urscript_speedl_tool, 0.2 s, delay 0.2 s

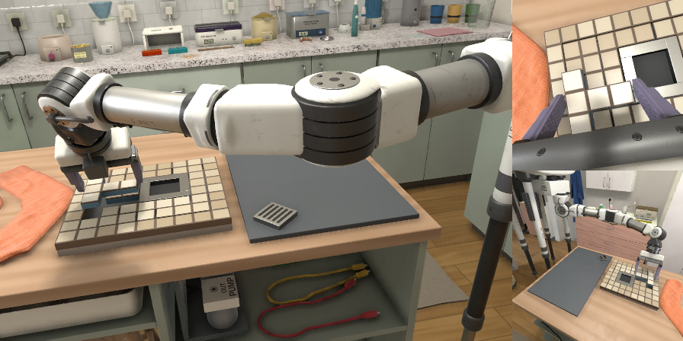R -285 355 689, -10 85 52, 98 -1 20, 93. Base. Camera 426, -2 45 89, 100 5 0

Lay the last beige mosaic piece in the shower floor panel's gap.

speedl(in_tool([-0.001, 0.000, 0.005, 0.01, -0.02, 0.02]), a=5)
rq_move(63)
set_base([0.000, 0.000, 0.00])
